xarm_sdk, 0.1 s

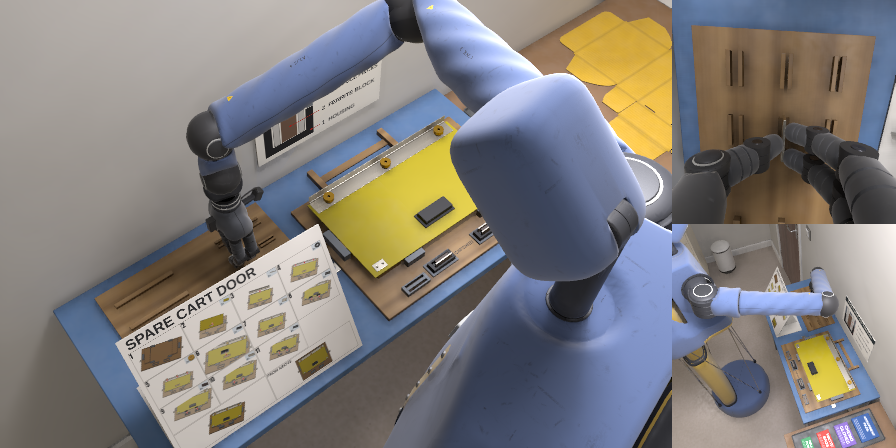R 739 -176 36, 0 -1 -100, -97 24 0, 0, tips 0 -12 176, 15 10 178, -15 10 178. Base. Camera 17 407 1402, 36 -46 -81, -79 -62 1
arm.set_servo_cartesian([739.0, -175.7, 36.0, -180.0, -0.5, -104.0])
arm.set_gripper_position(0)
arm.move_thumb(0.0, -12.3, 176.3)
arm.move_index(15.2, 9.9, 177.7)
arm.move_middle(-15.2, 9.7, 178.0)
base.move(0.0, 0.0, 0.0)

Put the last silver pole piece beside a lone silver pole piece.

arm.set_servo_cartesian([738.1, -175.6, 47.5, -180.0, -0.6, -104.0])
arm.move_thumb(0.0, -6.4, 174.0)
arm.move_index(15.2, 6.2, 175.7)
arm.move_middle(-15.2, 6.1, 176.4)
